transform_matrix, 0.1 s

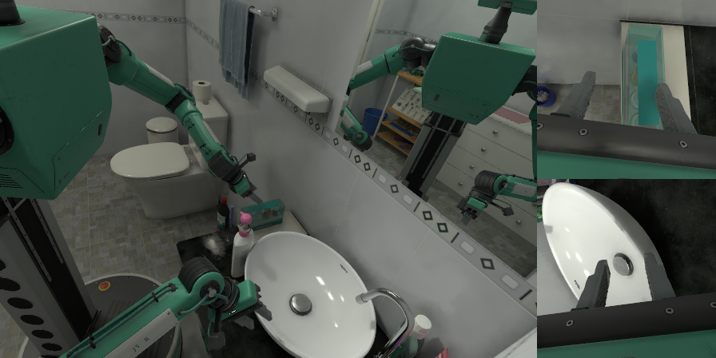R 558 -219 184, 62 5 -78, -77 -12 -62, 40. L 553 285 143, 64 21 -74, 30 -95 -1, 68. Base. Camera 487 -559 852, 10 80 -60, 99 -3 13
right matrix: 0.125 -0.773 0.622 0.558 -0.991 -0.122 0.048 -0.219 0.038 -0.623 -0.782 0.184; gripper: 0.040
left matrix: 0.709 0.301 0.638 0.553 0.218 -0.954 0.208 0.285 0.671 -0.008 -0.742 0.143; gripper: 0.068
base: 0.000 0.000 0.000

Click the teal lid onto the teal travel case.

right matrix: 0.125 -0.773 0.622 0.557 -0.991 -0.121 0.048 -0.219 0.038 -0.622 -0.782 0.184
left matrix: 0.756 0.165 0.633 0.501 0.118 -0.986 0.116 0.297 0.644 -0.013 -0.765 0.160
